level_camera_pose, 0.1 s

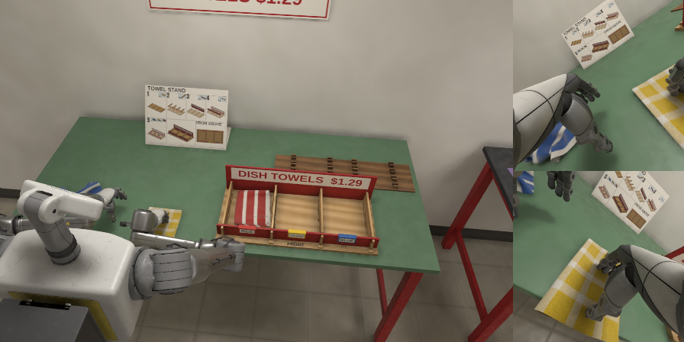R -394 1345 1025, 0 100 1, 13 -1 99, 82, tips 11 3 134, 24 102 135, 6 100 135, -11 103 132. L -556 1290 1096, 11 98 16, -11 17 -98, 92, tips 10 4 134, 25 -105 136, 7 -105 136, -12 -106 132. Base. Camera 1363, 1 70 72, 100 -1 0
R401836506500600501513499599082t500500500i500500500m500500500r500500500 L361822524511598516489517402092t500500500i500500500m500500500r500500500 B500500500

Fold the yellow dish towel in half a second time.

R401837505500600501513499599085t500497500m500501500 Lt500499501
